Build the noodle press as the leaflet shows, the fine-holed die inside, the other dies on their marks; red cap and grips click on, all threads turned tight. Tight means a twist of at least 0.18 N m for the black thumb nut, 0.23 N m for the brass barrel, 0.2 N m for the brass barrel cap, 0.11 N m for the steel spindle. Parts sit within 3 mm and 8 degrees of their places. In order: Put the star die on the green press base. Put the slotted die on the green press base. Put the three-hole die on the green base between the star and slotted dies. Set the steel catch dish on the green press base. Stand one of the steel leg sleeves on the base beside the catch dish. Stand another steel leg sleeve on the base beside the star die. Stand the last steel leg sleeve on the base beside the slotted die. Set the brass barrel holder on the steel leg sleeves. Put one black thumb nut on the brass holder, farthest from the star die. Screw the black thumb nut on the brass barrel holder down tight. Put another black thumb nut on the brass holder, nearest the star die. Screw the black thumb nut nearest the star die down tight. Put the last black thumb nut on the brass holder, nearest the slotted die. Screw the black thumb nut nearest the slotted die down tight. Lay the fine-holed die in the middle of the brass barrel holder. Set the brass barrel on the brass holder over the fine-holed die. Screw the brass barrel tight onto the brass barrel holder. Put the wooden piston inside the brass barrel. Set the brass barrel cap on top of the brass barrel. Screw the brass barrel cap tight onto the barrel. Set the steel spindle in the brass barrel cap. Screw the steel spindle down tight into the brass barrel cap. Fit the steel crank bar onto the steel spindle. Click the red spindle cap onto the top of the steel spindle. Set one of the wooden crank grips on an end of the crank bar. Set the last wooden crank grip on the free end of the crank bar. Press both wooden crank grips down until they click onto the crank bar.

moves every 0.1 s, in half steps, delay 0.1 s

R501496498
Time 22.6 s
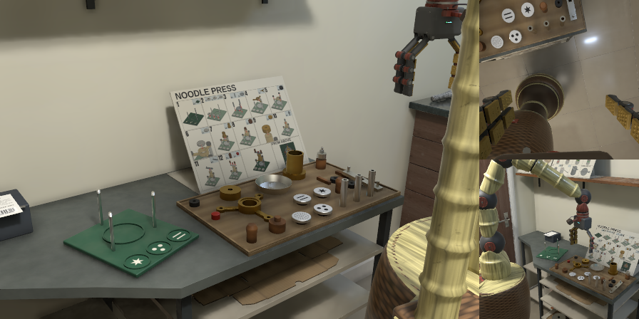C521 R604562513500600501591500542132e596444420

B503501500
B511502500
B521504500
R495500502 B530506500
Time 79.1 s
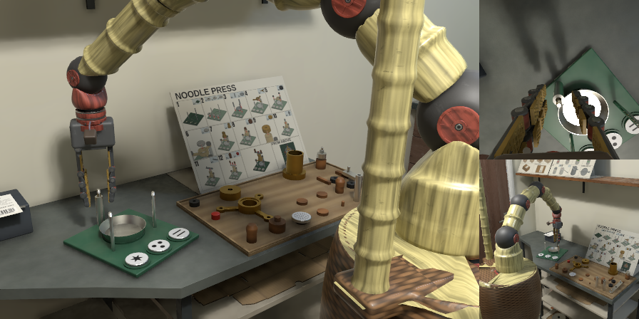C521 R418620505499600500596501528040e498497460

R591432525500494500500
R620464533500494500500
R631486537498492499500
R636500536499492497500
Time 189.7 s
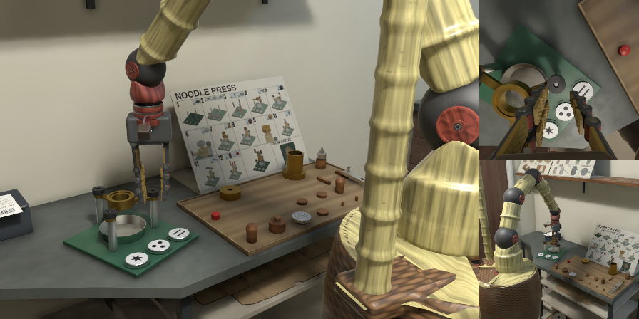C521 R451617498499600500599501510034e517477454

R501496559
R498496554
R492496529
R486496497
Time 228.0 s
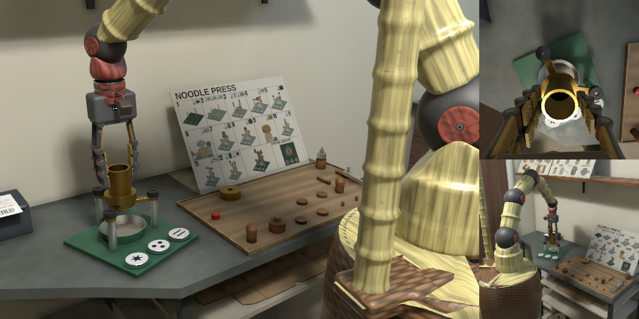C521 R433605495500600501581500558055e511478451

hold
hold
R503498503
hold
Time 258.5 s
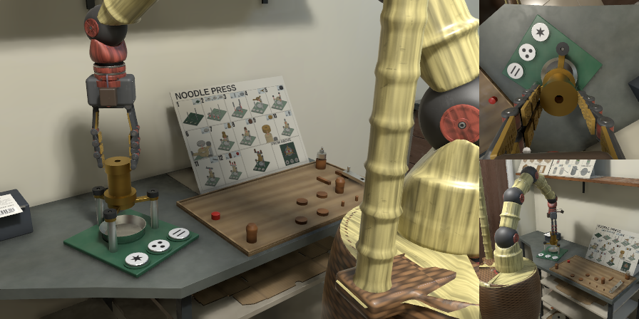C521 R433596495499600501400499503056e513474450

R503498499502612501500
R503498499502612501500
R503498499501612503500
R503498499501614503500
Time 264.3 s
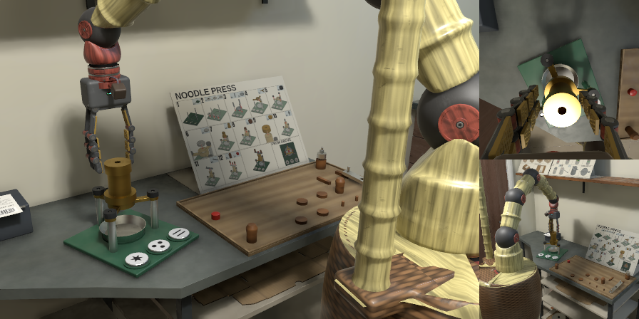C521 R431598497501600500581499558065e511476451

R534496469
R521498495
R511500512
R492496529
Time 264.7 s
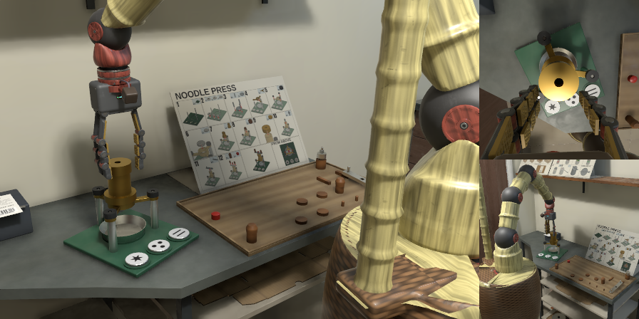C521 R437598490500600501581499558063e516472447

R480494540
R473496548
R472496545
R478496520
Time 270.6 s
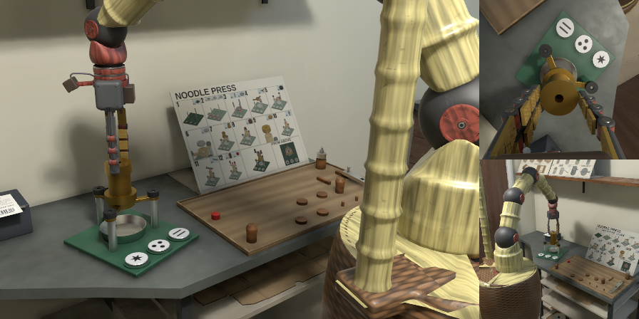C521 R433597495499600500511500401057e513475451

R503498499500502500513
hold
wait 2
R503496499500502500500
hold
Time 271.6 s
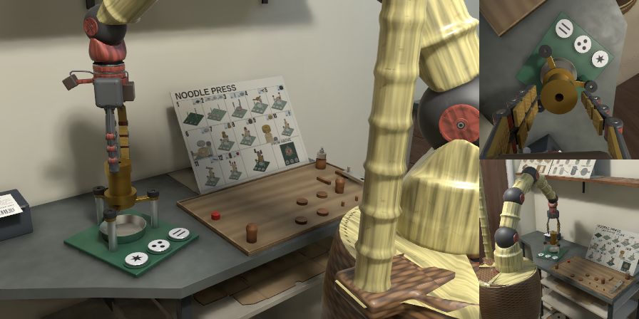C521 R433595496499600500510500401070e514474450

R573474557500484500500
R592492576500480500500
R604510585500476500500
R606516585500476500500
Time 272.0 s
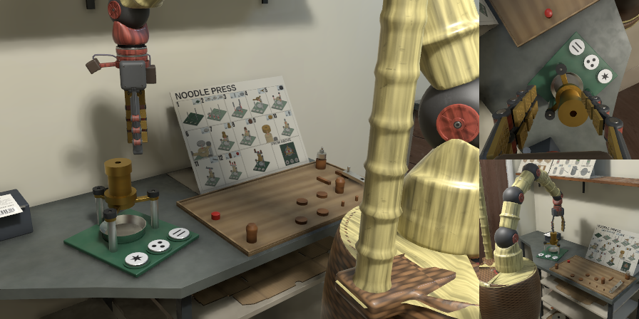C521 R446589506499600500522500402070e522469453

R606516585500476500500
R606516585501476498500
R606516585503476499500
R607518583503476499500
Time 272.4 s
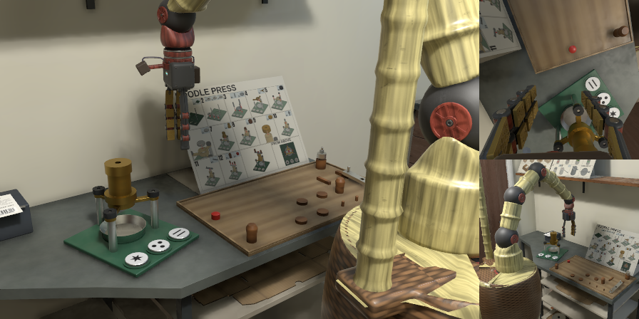C521 R467593524499600499539500408070e531468462

R606518585502476501500
R606518585501476498500
R606518585501476498500
R606518585501476498500
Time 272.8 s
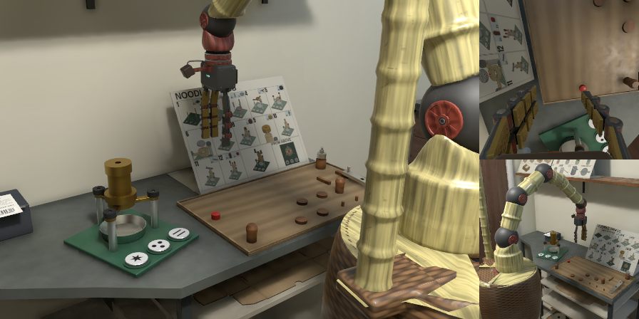C521 R489597542499600499554500416070e540470471

R605518587502476501500
R605518587502476501500
R606518585503476499500
R606516585503478499500
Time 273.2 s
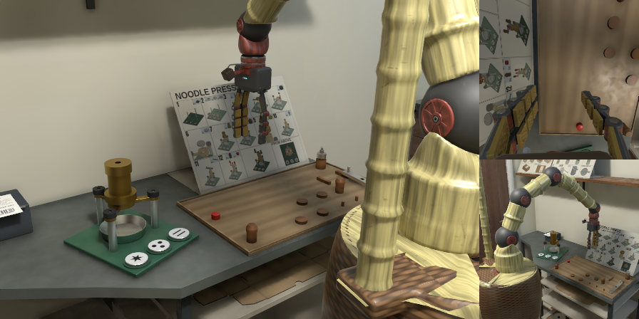C521 R510602560499600499568500426070e549474481

R605516587503478499500
R605516587503476499500
R604520585503476499500
R604520585502476501500
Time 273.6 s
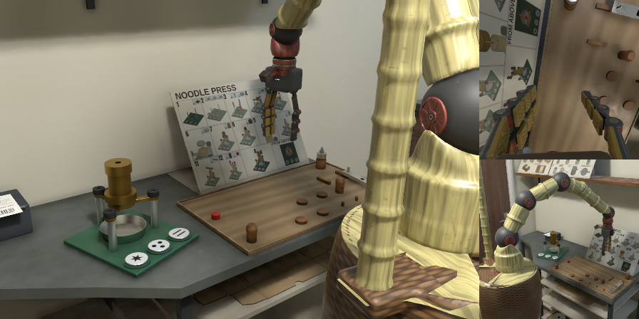C521 R532606578500600499579500439070e558481492

R598518583502478501500
R592516576503478499500
R579516565503482499500
R566514553503484499500
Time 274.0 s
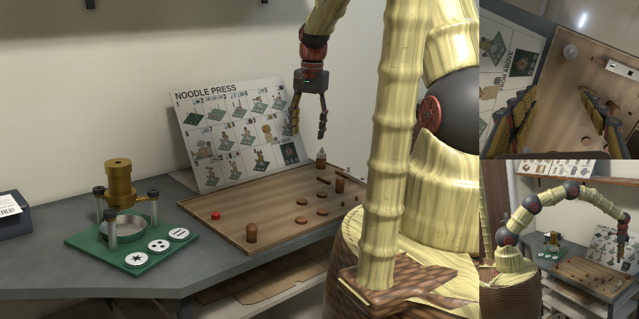C521 R553611595499600499588501453070e567492503

R548514540503488499500
R528516524
R513514511503498499500
hold
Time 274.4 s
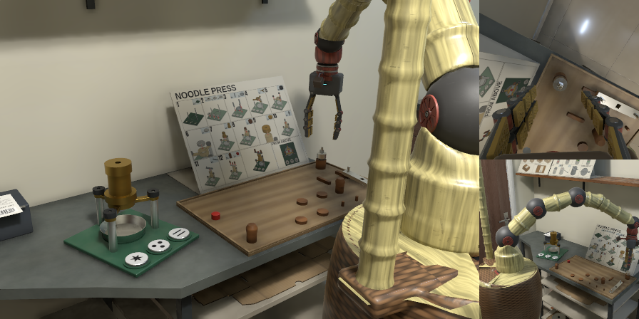C521 R564615604499600500592500460070e573500509

hold
hold
hold
hold
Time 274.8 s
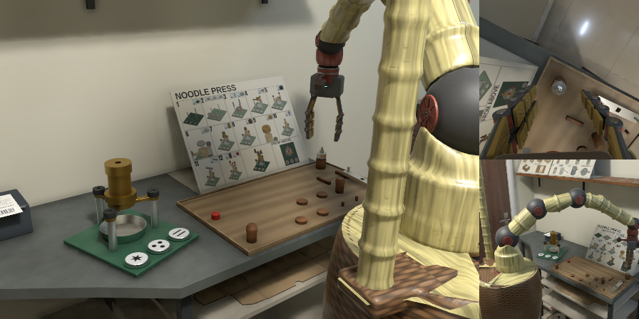C521 R564616605500600501592500461070e573501509

R498496495
R496496494
hold
hold
hold
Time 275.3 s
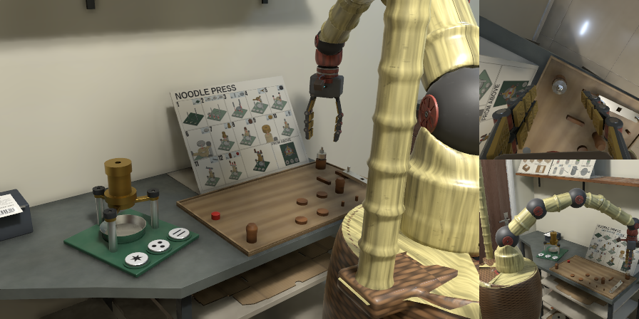C521 R564616605500600501592500461070e573500509

R501518498500500500478
R501542498
R501556496
R501548498
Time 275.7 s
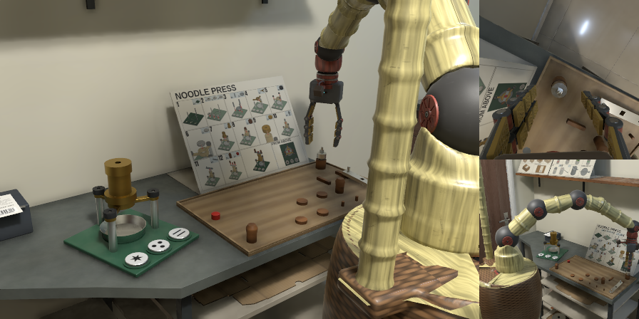C521 R564622605500600500592500461070e573503510

R501534498
R499524496
hold
hold
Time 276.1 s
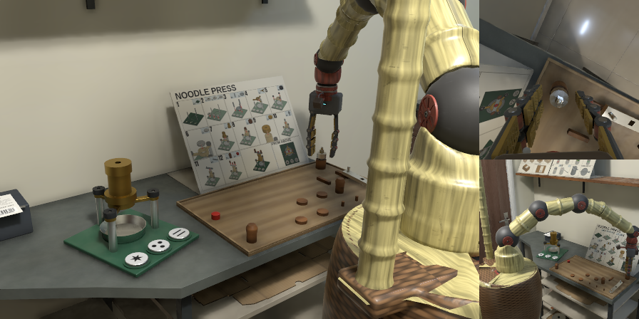C521 R564629605500600500592500461048e573508512

R499496497
hold
R499498497500500500460
R499496497500500500460
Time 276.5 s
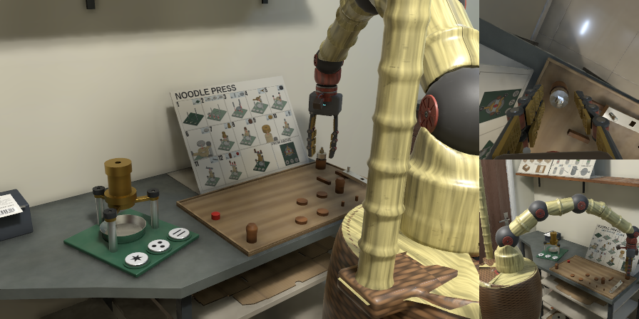C521 R564629605500600500592500461048e572508512

R499496496500500500460
hold
R499496496500500500460
R499496497500500500464
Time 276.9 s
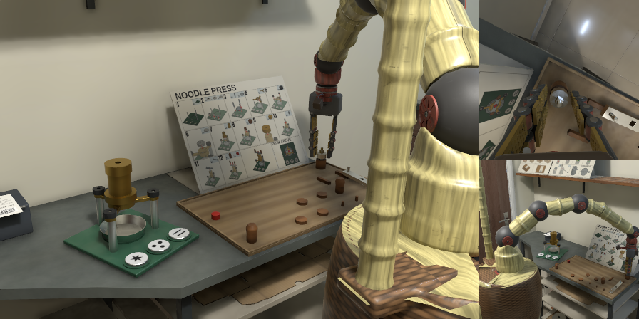C521 R564629605500600500592500461031e573508513

hold
hold
hold
hold
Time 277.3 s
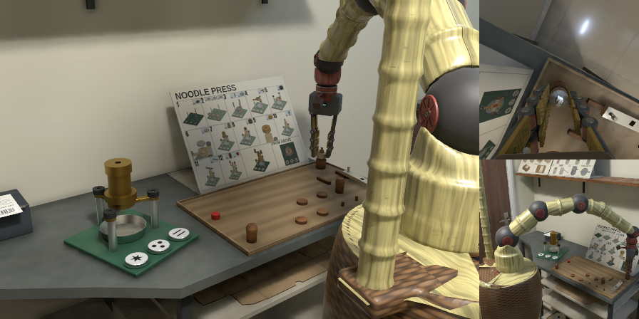C521 R564629605500600500592500461028e572509513

R499472497
R499448497502498501500
R499426497502492501500
R496424492500484500500
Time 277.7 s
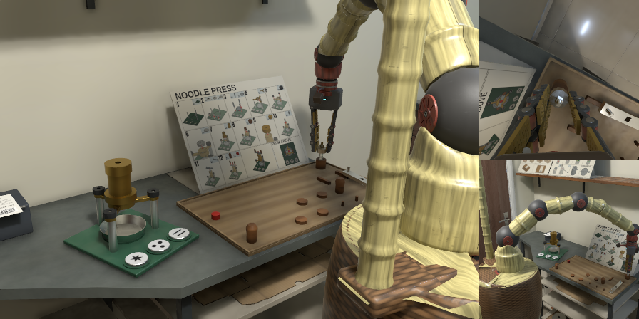C521 R564623605500600501592501462028e573506511

R474424476498466499500
R446430454498448499500
R417440429500434500500
R399450412500424500500
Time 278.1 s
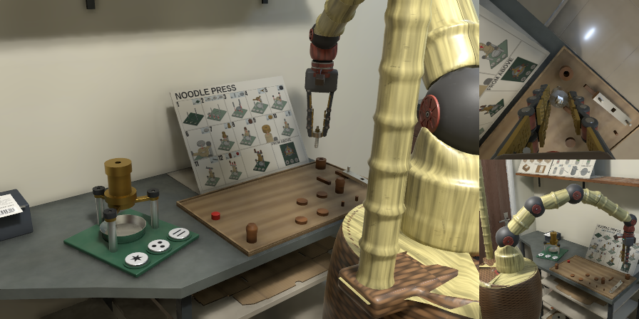C521 R557610599500600501599500489028e570495506

R392460403498420499500
R391464405498420499500
R393468406497420501500
R393470406497420501500
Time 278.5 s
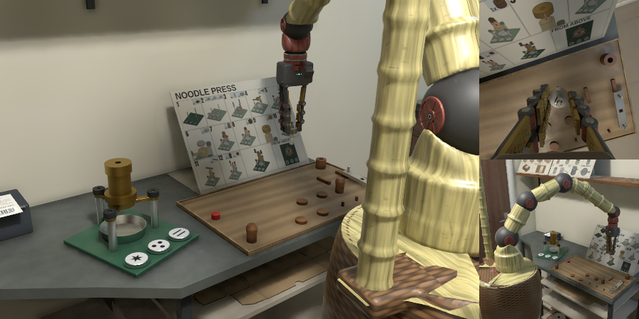C521 R535602580500600501590499543028e560481493

R393468406497420501500
R392468408497420501500
R393468406497420501500
R393468406499420502500
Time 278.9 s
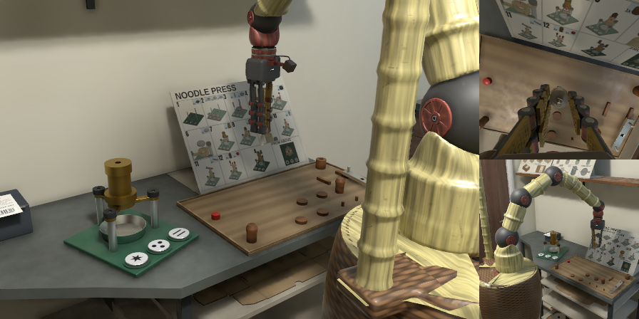C521 R515597564501600500558499581028e551473481

R393468406499420502500
R392468408497418501500
R392468408497418501500
R394468408499420502500
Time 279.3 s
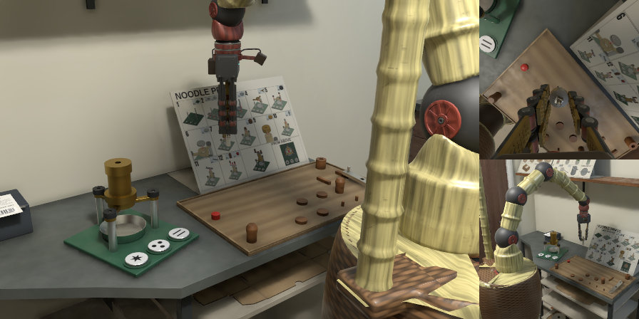C521 R490590542501600500497500600028e543467469

R394468408499420502500
R394466408499420502500
R392466408497420501500
R394468408497420501500
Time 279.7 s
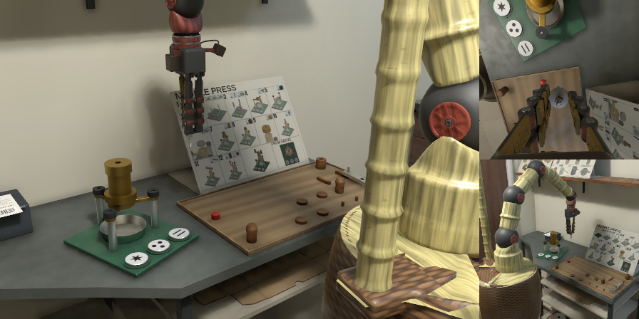C521 R467584523500600501444499583028e534465459

R396470409499422502500
R399472412499424502500
R409478420499432502500
R422484433497442501500
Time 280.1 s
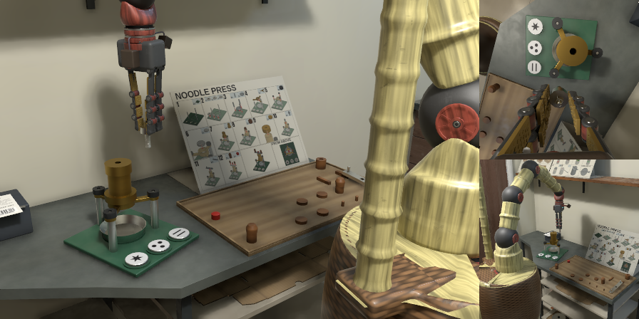C521 R446579505501600501409500541028e526465451

R440494447497454501500
R456504462499464502500
R480516478499478502500
R495520490499488502500
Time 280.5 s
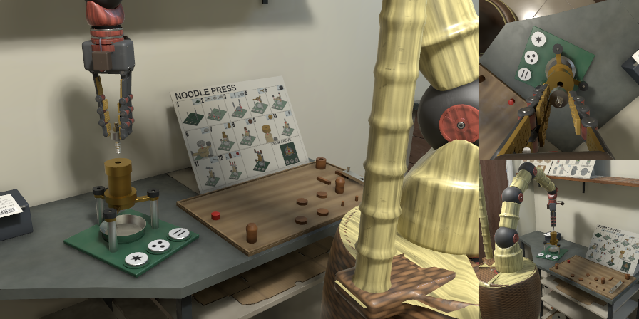C521 R433579495500600501401500511028e518468447

R503514499
hold
hold
hold
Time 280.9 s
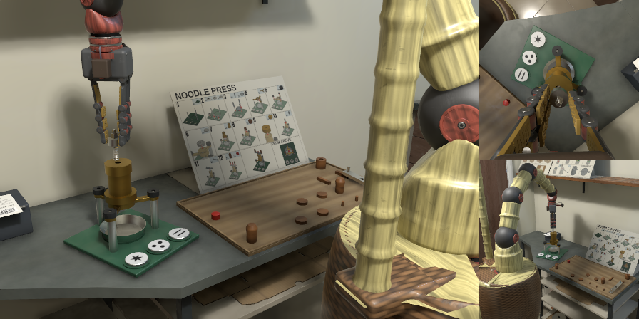C521 R433582495500600501400500508028e517469448

hold
R504494499
R508494501
hold
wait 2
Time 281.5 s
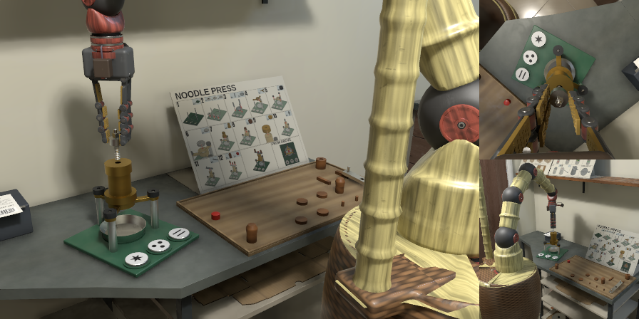C521 R434582495500600501400500508028e518469448

R504500501
R503504503
R503506503
R502504501
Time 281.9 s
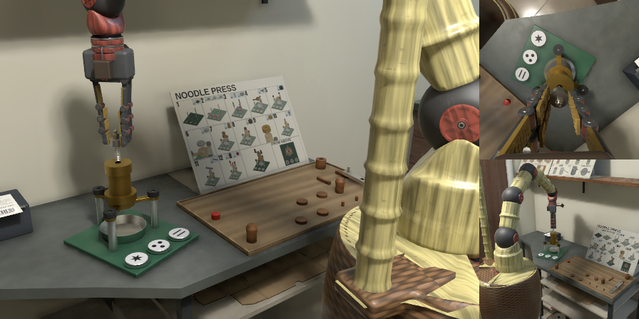C521 R434583495500600501400500508028e517469448

R504506499
R505506498
hold
R503498499
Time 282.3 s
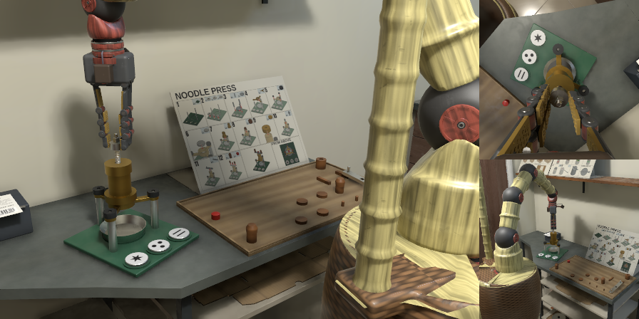C521 R433585496500600501400500508028e517470448

hold
hold
R504498499500546500500
R504498499500590500500
R504498499500614500500
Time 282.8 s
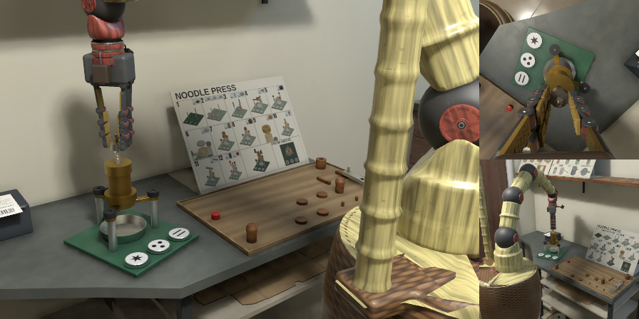C521 R434585496500600501404500528028e517470448

R504498499502614501500
R505498498502614501500
R503498499500614500500
R503498499500616500500
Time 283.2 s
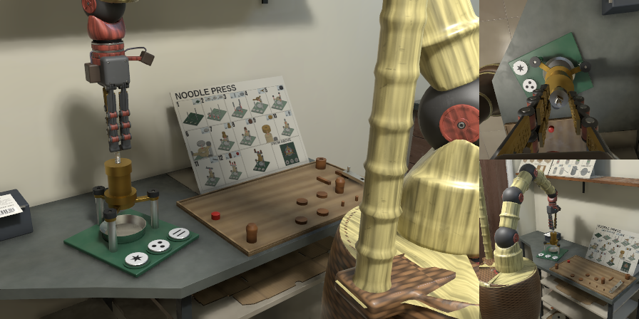C521 R434586495500600501454499589028e517470448

R503498499502616501500
R503498499502616501500
R503498499500614500500
R503498499500614500500
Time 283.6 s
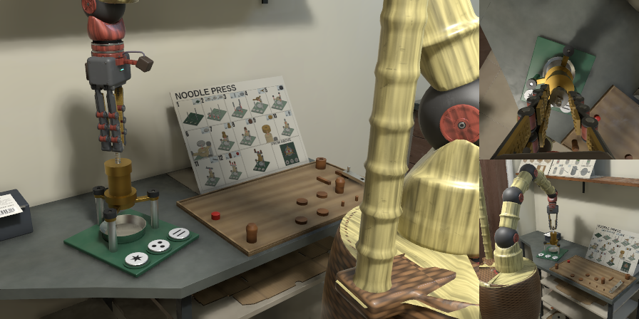C521 R434586495500600500533500594028e517470448

R503498499502608501500
R503498499502570501500
R503498499502528501500
hold
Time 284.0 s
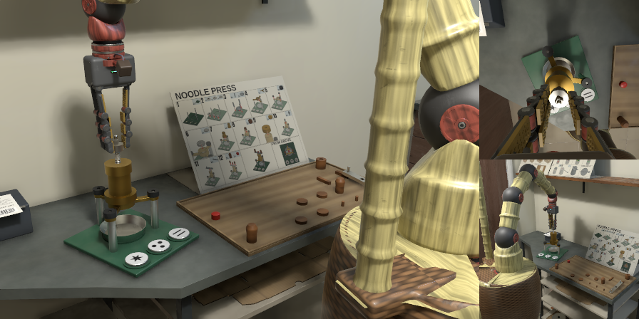C521 R434586495500600500581500558028e517470448

R504498499500500500500
hold
R504498499500500500510
R503498499500500500507
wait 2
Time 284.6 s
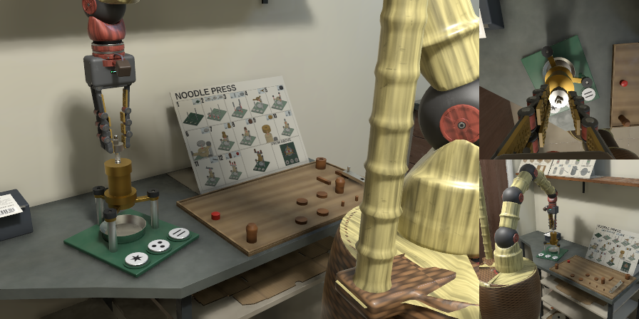C521 R434586495500600500582500558029e517470448

R506496496
R519494477
R532496462
R529496472
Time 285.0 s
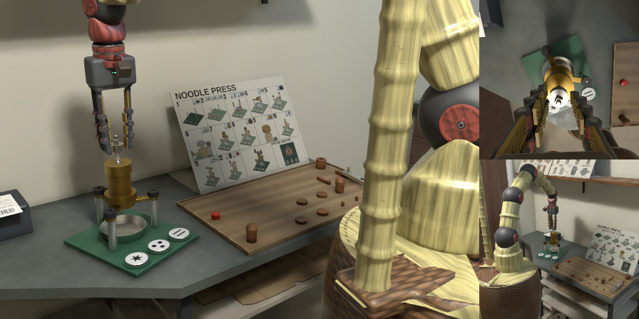C521 R435587494500600500582500558035e517470448

R515496499
R493498527
R477502543
R470500551
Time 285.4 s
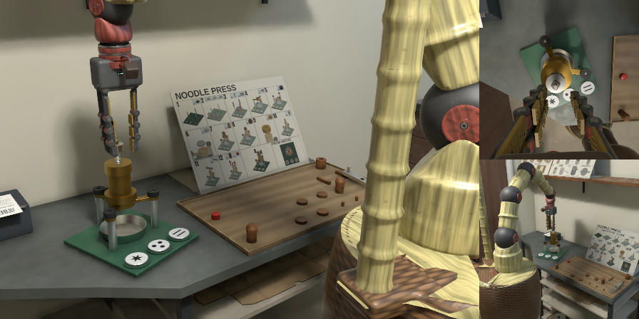C521 R437586492499600500581500558036e519468447

R471500547
R480498521
R491496489
R513496456
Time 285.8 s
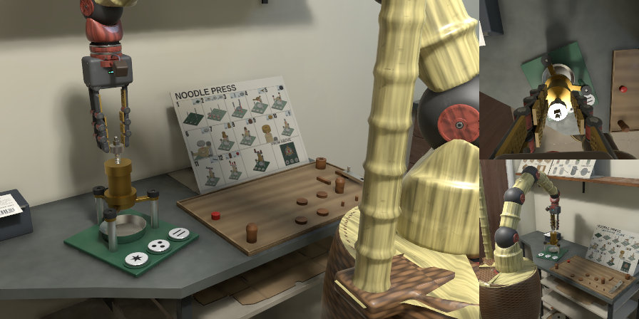C521 R431587500500600500582500558035e514474451

R535496442
R540496450
R533496471
R520500496
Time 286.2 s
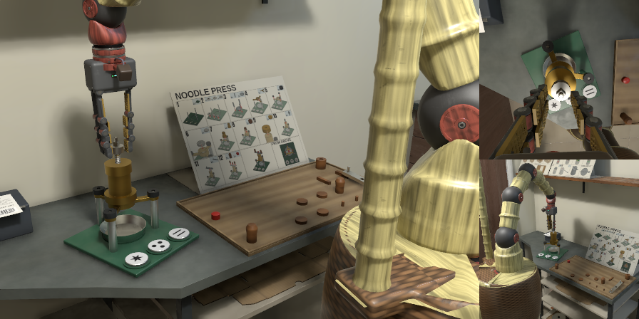C521 R436587491500600501582500558035e518469446

R511502512
R493502527
R480498540
R473498548
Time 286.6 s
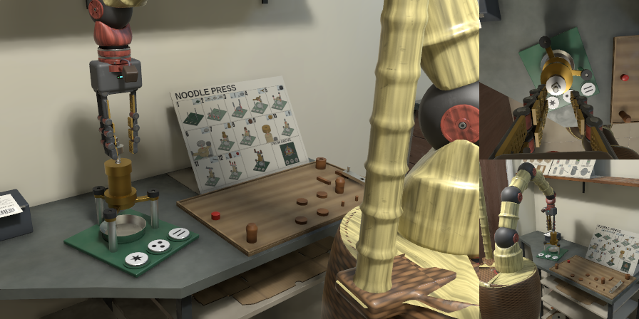C521 R437588492499600500581500558036e518469447

R472498545
R478498520
R491496490
R512496458
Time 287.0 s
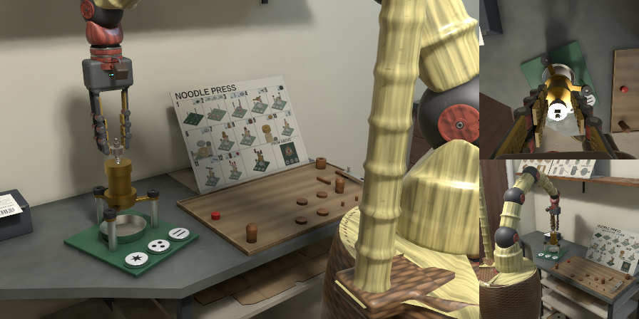C521 R431589500500600500582500558035e514474452

R535496442
R541496449
R534496469
R521498495
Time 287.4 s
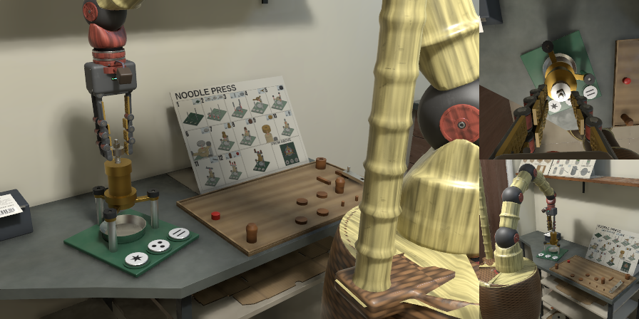C521 R436589491500600501582500558035e518469446

R510502514
R492500529
R480500540
R473500548
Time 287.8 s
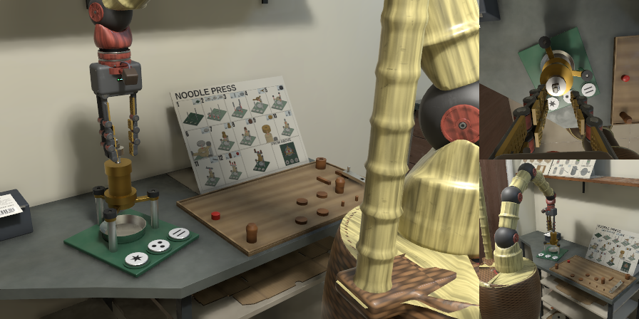C521 R437589492499600500581500558036e518469447

R474498544
R478498520
R491496489
R512496458
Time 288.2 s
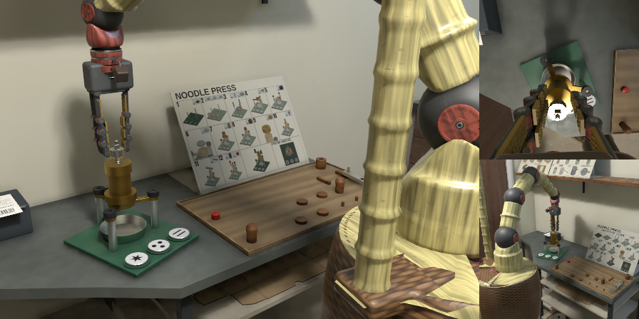C521 R431590500500600500582500558035e513475452

R535496442
R541498449
R534498469
R520498496
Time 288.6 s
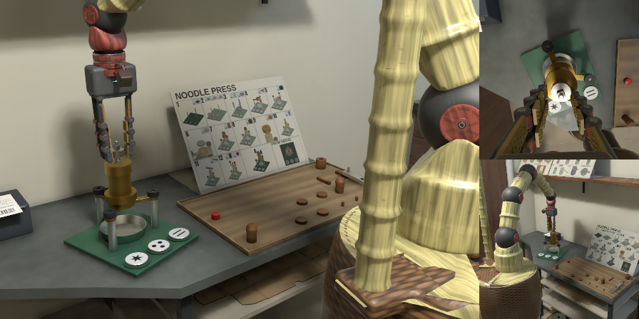C521 R436590491499600501582500558035e517470447

R511500512
R492500529
R480500540
R473500548
